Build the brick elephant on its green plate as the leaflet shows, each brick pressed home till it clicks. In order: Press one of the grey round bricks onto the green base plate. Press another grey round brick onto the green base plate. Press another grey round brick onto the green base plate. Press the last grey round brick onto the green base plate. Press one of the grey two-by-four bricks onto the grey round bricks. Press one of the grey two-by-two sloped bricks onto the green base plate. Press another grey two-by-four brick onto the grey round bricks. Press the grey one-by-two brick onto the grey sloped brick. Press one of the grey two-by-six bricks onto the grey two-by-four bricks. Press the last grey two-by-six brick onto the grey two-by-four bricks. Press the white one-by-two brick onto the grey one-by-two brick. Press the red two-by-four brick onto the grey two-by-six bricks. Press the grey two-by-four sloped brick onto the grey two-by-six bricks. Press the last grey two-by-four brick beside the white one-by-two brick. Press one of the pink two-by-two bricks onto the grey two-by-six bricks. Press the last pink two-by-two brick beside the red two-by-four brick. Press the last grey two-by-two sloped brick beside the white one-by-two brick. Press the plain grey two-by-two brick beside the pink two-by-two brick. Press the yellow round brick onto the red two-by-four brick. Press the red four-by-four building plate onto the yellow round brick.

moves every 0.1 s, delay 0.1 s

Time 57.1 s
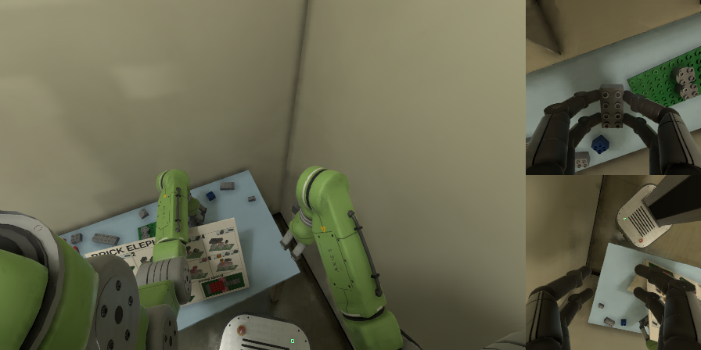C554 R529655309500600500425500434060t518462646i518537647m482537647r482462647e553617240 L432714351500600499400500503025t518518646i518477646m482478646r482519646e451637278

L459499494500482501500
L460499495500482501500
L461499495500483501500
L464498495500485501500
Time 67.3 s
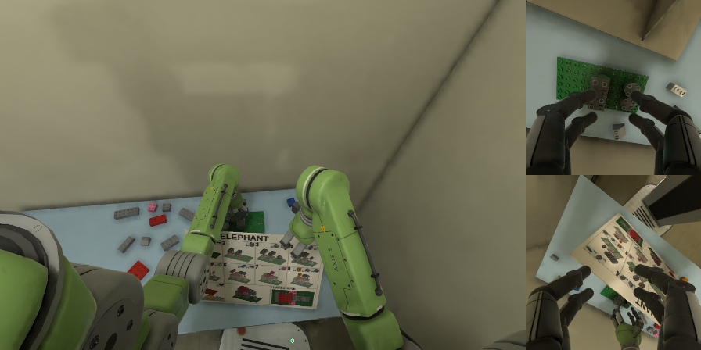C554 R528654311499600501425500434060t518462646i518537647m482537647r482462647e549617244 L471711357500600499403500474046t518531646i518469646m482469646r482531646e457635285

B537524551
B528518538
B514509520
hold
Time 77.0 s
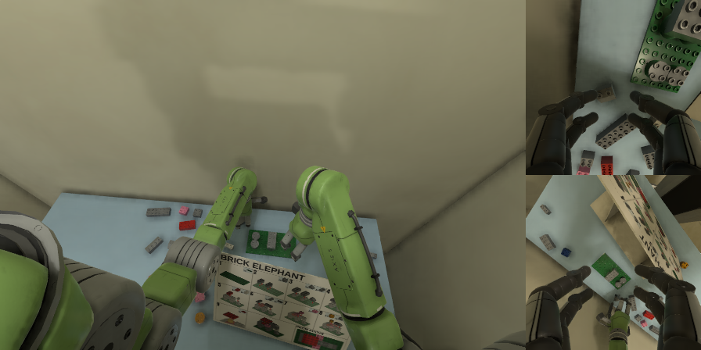C554 R529655309500600500425500434060t518462646i518537647m482537647r482462647e553617240 L481718356494600497515498401044t518530646i518470647m482470646r482530647e466631287

L497499500501483502500
L498499500501485501500
L498499500501488501500
L496499501500492501500
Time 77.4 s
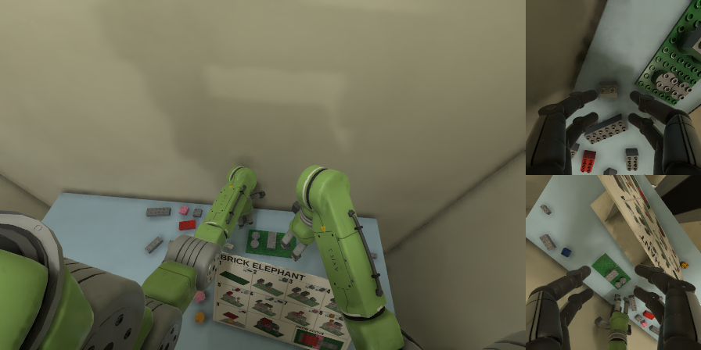C554 R529654309500600500425500434060t518462646i518537647m482537647r482462647e553617240 L480718356492600497539500408044t518530646i518470647m482470646r482530647e466630287

L493499502500496500500
L493499502
hold
hold
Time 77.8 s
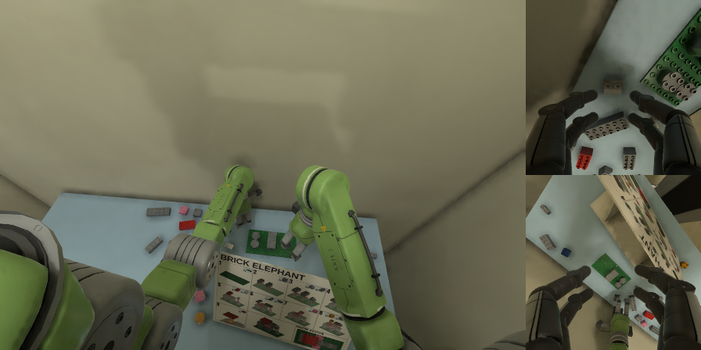C554 R529654309500600500425500434060t518462646i518537647m482537647r482462647e553617240 L478718357492600496544500410044t518530646i518470647m482470646r482530647e465630288

hold
L499506499e501495504
L497513498e501497506
L497517499
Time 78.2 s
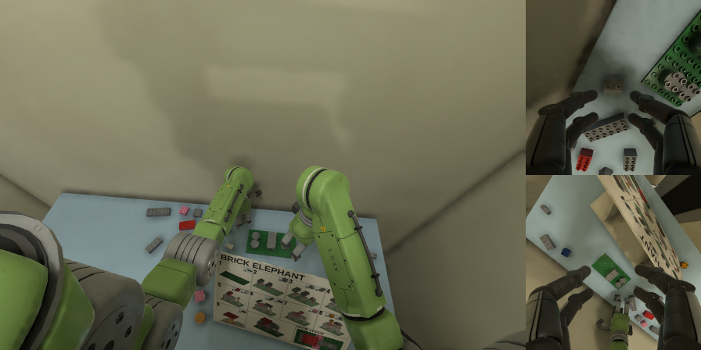C554 R529655309500600500425500434060t518462646i518537647m482537647r482462647e553617240 L478720357492600496544500410044t518530646i518470647m482470646r482530647e465630289

L499518498
L500512500
L500507499
L500502499
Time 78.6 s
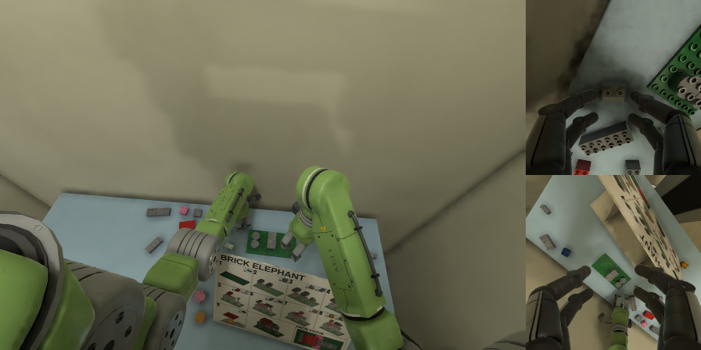C554 R529655309500600500425500434060t518462646i518537647m482537647r482462647e553617240 L477727357492600496544500410044t518530646i518470647m482470646r482530647e466630292

hold
hold
L500499499500500501500
hold
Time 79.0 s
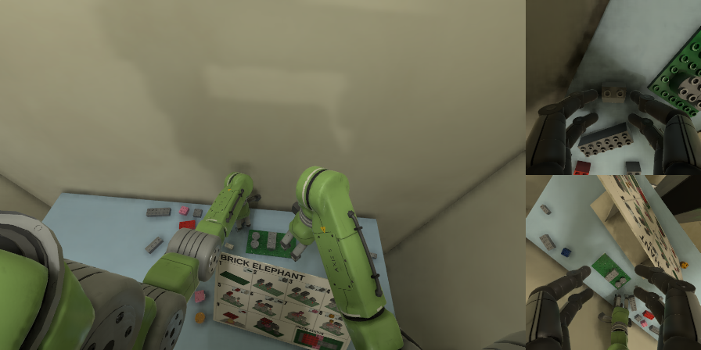C554 R529655309500600500425500434060t518462646i518537647m482537647r482462647e553617240 L477727357492600496544500410044t518530646i518470647m482470646r482530647e466630292

hold
Lt500498500i500503500m500503500r500497500
Lt500492500i500509500m500508500r500492500
Lt500498499i500504499m500503499r500496499
Lt500489497i500516495m500516495r500484495
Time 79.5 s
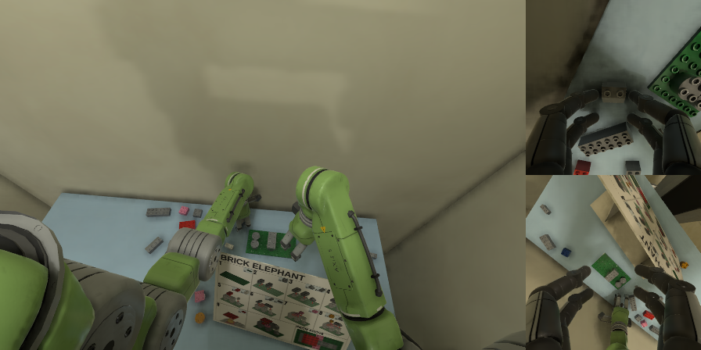C554 R529655309500600500425500434060t518462646i518537647m482537647r482462647e553617240 L477727357491600496544500410038t518527646i518473647m482473646r482527647e466630292

Lt500496500i500504500m500503500r500497500
Lt500503501i500498501m500501501r500498501
Lt500498500i500505499m500501501r500498501
Lt500486495i500521492m500518493r500482493
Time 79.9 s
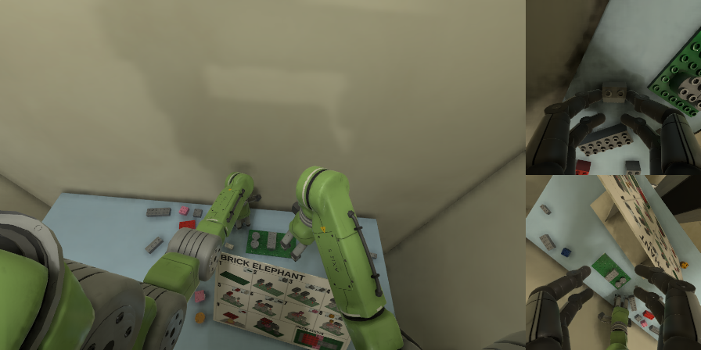C554 R529655309500600500425500434060t518462646i518537647m482537647r482462647e553617240 L477727357491600496544500410030t518524646i518478646m482480645r482519646e466630292

Lt500475489i500534483m500532484r500469484
Lt500473488i500535482m500529484r500471484
Lt500473488i500536481m500520489r500480489
Lt500474489i500535482m500519490r500481490
